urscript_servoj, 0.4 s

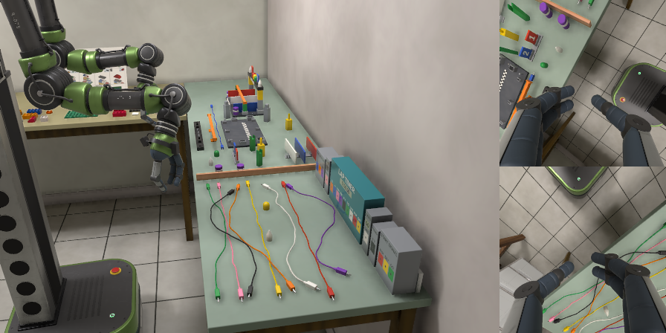R joints 15 2 88 -37 -107 -69, 417 -373 924, 0 0 -100, 66 75 0, 25, tips 0 -21 145, 12 21 146, -12 21 146. L joints -17 -6 102 25 -109 39, 416 66 954, 32 -11 -94, -90 -36 -26, 25, tips 0 21 145, 12 -20 147, -12 -20 147. Torso joints 816. Base. Camera 413 -1489 1508, 19 88 -44, 98 -22 -2
servoj([0.2547, 0.0399, 1.5338, -0.6417, -1.8620, -1.2077]) # right
rq_move(204) # right
set_thumb([0.000, -0.021, 0.145]) # right
set_index([0.012, 0.021, 0.146]) # right
set_middle([-0.012, 0.021, 0.146]) # right
servoj([-0.3050, -0.1021, 1.7877, 0.4424, -1.8991, 0.6803]) # left
rq_move(205) # left
set_thumb([0.000, 0.021, 0.145]) # left
set_index([0.012, -0.020, 0.147]) # left
set_middle([-0.012, -0.020, 0.147]) # left
set_torso([0.816])
set_base([0.000, 0.000, 0.0000])

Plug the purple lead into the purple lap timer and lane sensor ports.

servoj([0.2553, 0.0460, 1.5236, -0.6411, -1.8601, -1.2069]) # right
set_thumb([0.000, -0.022, 0.145]) # right
set_index([0.012, 0.021, 0.147]) # right
set_middle([-0.012, 0.021, 0.147]) # right
servoj([-0.3054, -0.0958, 1.7797, 0.4423, -1.8996, 0.6809]) # left
set_thumb([0.000, 0.021, 0.146]) # left
set_index([0.012, -0.021, 0.147]) # left
set_middle([-0.012, -0.021, 0.147]) # left
set_base([0.034, -0.022, -0.0041])
